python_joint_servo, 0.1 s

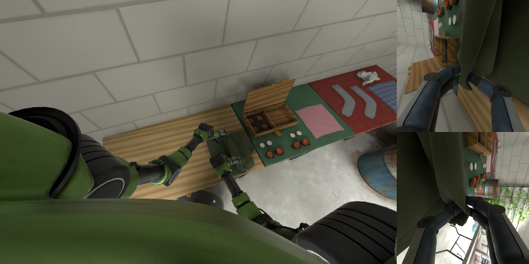R joints -38 -10 88 -21 -81 100, 403 -173 105, 46 -74 -48, 26 -41 87, 0, tips 0 -8 143, 12 8 146, -12 8 147. L joints -20 11 65 14 -60 -43, 572 -63 106, 47 -73 -49, -27 41 -87, 0, tips 0 12 142, 12 -5 147, -12 -5 145. Torso joints 817. Base. Camera 95 16 1003, 45 12 -89, 25 -97 0
right.servo_j([-0.664, -0.174, 1.537, -0.370, -1.415, 1.742])
right.gripper.move(0.000)
right.move_thumb(0.000, -0.008, 0.143)
right.move_index(0.012, 0.008, 0.146)
right.move_middle(-0.012, 0.008, 0.147)
left.servo_j([-0.353, 0.193, 1.130, 0.247, -1.046, -0.742])
left.gripper.move(0.000)
left.move_thumb(0.000, 0.012, 0.142)
left.move_index(0.012, -0.005, 0.147)
left.move_middle(-0.012, -0.005, 0.145)
torso.move(0.817)
base.move(0.000, 0.000, 0.000)

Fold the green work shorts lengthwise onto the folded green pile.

right.servo_j([-0.713, -0.164, 1.496, -0.352, -1.395, 1.797])
right.move_thumb(0.000, 0.018, 0.127)
right.move_index(0.012, -0.016, 0.133)
right.move_middle(-0.012, -0.018, 0.133)
left.servo_j([-0.330, 0.167, 1.128, 0.249, -1.029, -0.771])
left.move_thumb(0.000, -0.014, 0.128)
left.move_index(0.012, 0.021, 0.131)
left.move_middle(-0.012, 0.016, 0.132)
